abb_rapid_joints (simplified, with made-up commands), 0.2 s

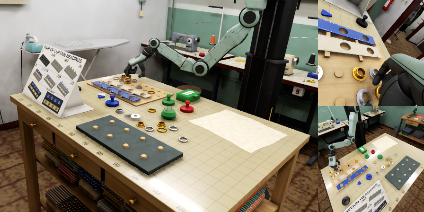R joints 49 30 85 16 -82 -25, 571 -451 35, 0 0 -100, 93 -37 0, 27, tips 22 24 129, 22 88 131, 8 52 89, -13 48 80. Torso joints 652. Base. Camera 1356 1239 595, -47 -80 -37, -87 48 7
MoveAbsJ [48.9,30.1,85.0,16.1,-81.7,-24.9], v10, fine, tool0;
g_MoveTo 27.4;
Set_thumb [21.7,23.7,128.9];
Set_index [21.9,88.4,130.6];
Set_middle [8.1,52.1,89.3];
Set_ring [-13.2,48.3,79.5];
Set_torso [651.8];
Set_base [0.0,0.0,0.0];

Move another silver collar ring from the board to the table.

MoveAbsJ [48.8,29.0,82.7,16.3,-78.2,-25.8], v150, fine, tool0;
g_MoveTo 27.8;
Set_index [21.9,88.4,130.5];
Set_middle [8.1,52.2,89.2];
Set_ring [-13.3,48.3,79.3];
Set_base [0.2,0.0,0.0];
